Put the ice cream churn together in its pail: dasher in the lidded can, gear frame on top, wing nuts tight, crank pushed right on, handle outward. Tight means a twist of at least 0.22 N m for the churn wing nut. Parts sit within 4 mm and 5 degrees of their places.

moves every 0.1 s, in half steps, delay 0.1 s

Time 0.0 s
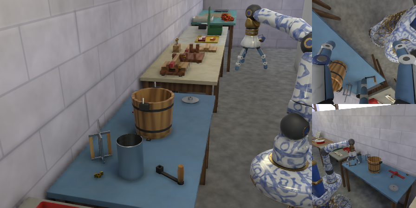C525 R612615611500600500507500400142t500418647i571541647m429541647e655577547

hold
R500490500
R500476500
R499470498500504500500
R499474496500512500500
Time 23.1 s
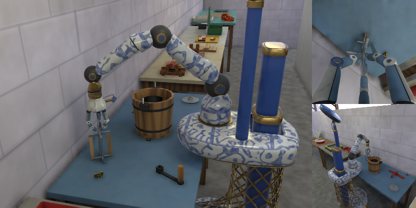C525 R431670556501600499506499400019t500482647i515509646m485509646e503570565

Rt500500501i501501501m499500501
R502500499t500499501
Rt500503501i498499502m502499502
Rt500505500
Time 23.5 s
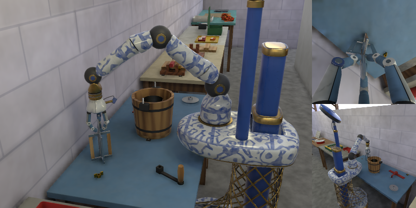C525 R431671556501600499506499400016t500484647i514508647m486508646e502570565

Rt500506500i495497500m505497500
Rt500501499i494496499m506497499
Rt500500499i495497499m501499499
Rt500502499i499499499m502499499
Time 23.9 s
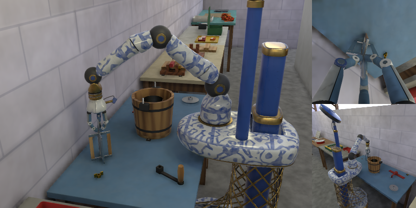C525 R431671556501600499506499400007t500487647i509505647m490506648e502570565

Rt500510497i492496495m510495495
Rt500515493i486492490m516491490
Ri485491490m517490489
hold
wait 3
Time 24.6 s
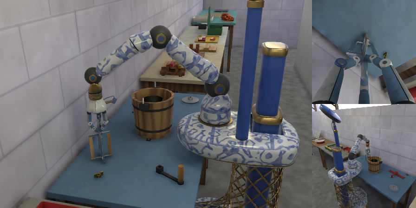C525 R431671556501600499506499400004t500490647i508505646m491506647e502570565

R498496501
hold
R500498500
hold
Rm515488490
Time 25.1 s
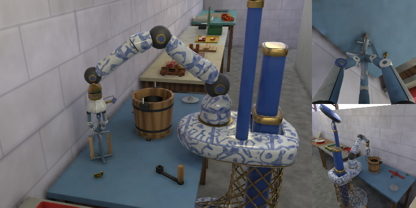C525 R431671556501600499506499400004t500490647i508505646m491506647e502570565

R500494500
R500478500
R503456503
R510430513502504499500
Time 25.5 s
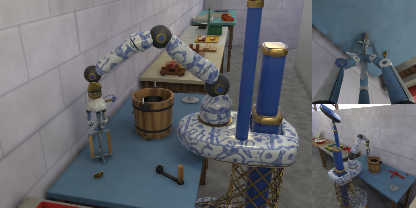C525 R431669556501600499506499400004t500489647i507505646m491506647e503569565

R516408524504508499500t500513493i485491490m517488489
R523402536504512499500t500515492i483490489m519487487
R529404545505516496500t500517491i481489487m521486485
R533410551507518495500t500518490i480489486m521485484
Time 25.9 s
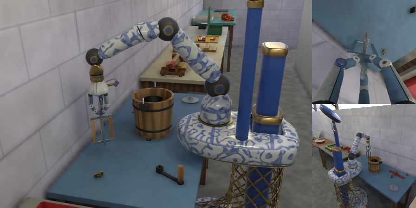C525 R434649562502600501499501400004t500489647i507504646m491506647e510562567

R536414557507520495500
R539416560507522495500
R539418560506522493500
R540420562508524493500
